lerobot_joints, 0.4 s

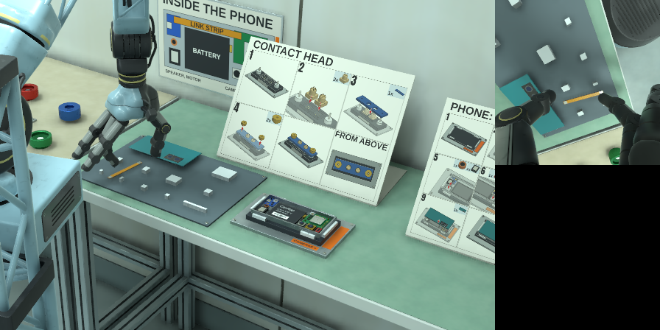R joints 18 44 18 116 -31 25 -110, 637 -31 57, -1 1 -100, -68 73 1, 78, tips 0 -52 176, 30 125 157, 0 49 178, -30 125 157. Torso joints 573. Camera -920 -647 975, 85 19 -49, 24 -97 3
{"j1.pos": 18.4, "j2.pos": 44.2, "j3.pos": 18.5, "j4.pos": 115.9, "j5.pos": -30.8, "j6.pos": 24.9, "j7.pos": -109.6, "grip.pos": 51, "thumb_x.pos": 0.0, "thumb_y.pos": -51.9, "thumb_z.pos": 175.7, "index_x.pos": 30.3, "index_y.pos": 124.5, "index_z.pos": 157.2, "middle_x.pos": 0.0, "middle_y.pos": 49.1, "middle_z.pos": 177.6, "ring_x.pos": -30.3, "ring_y.pos": 124.6, "ring_z.pos": 157.0, "t1.pos": 572.8}

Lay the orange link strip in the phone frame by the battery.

{"j1.pos": 17.2, "j2.pos": 46.1, "j3.pos": 21.1, "j4.pos": 115.3, "j5.pos": -38.2, "j6.pos": 25.3, "j7.pos": -119.5, "grip.pos": 51, "thumb_x.pos": 0.0, "thumb_y.pos": -51.9, "thumb_z.pos": 175.8, "index_x.pos": 30.3, "index_y.pos": 124.0, "index_z.pos": 157.5, "middle_x.pos": 0.0, "middle_y.pos": 49.3, "middle_z.pos": 177.7, "ring_x.pos": -30.3, "ring_y.pos": 124.6, "ring_z.pos": 156.9, "t1.pos": 572.8}
